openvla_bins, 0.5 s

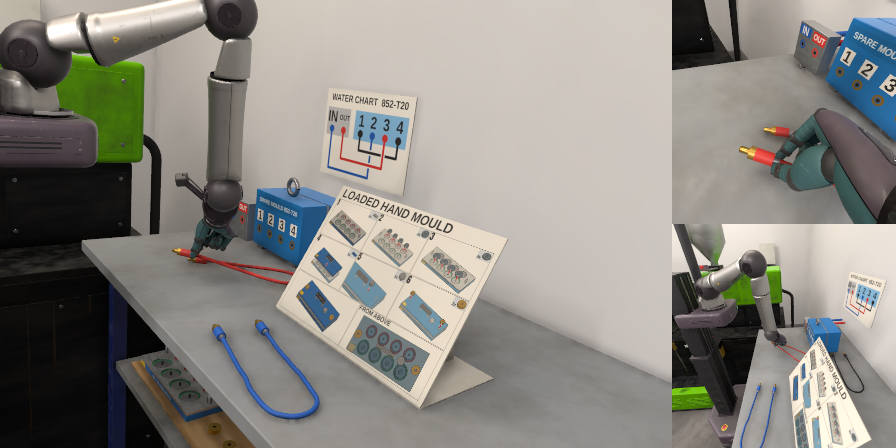R -335 68 1271, -53 80 29, 18 -22 96, 0, tips 15 37 125, 16 57 127, 6 44 68, -10 40 61, -21 40 55. Base. Camera 464, 11 -96 -24

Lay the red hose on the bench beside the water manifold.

103 117 138 119 197 146 0 128 128 128 128 128 128 128 128 126 128 129 126 127 128 126 128 128 128
